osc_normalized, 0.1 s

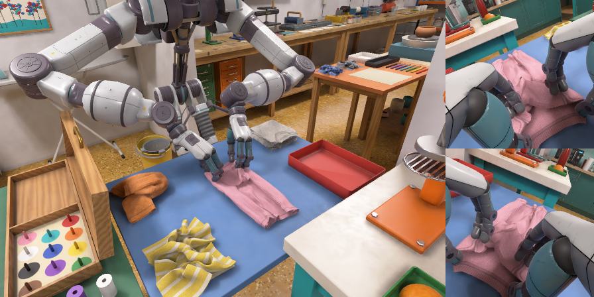R 616 -241 24, 9 26 -96, 99 10 12, 37, tips 21 29 153, 30 87 154, 6 87 154. L 616 -138 27, 8 -26 -96, -99 12 -12, 37, tips 21 -29 153, 30 -87 155, 6 -87 155. Base. Camera 1302 -621 585, -73 46 -51, 55 83 -5

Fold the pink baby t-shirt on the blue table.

[-0.003, -0.002, 0.000, 0.000, 0.000, 0.000, 0.36, 0.000, 0.000, 0.000, 0.000, 0.000, 0.000, 0.000, 0.000, 0.000, 0.000, 0.000, 0.000, 0.000, 0.000, 0.000, 0.38, 0.000, 0.000, 0.000, 0.000, 0.006, 0.000, 0.000, 0.007, 0.000, 0.000, 0.000, 0.000]
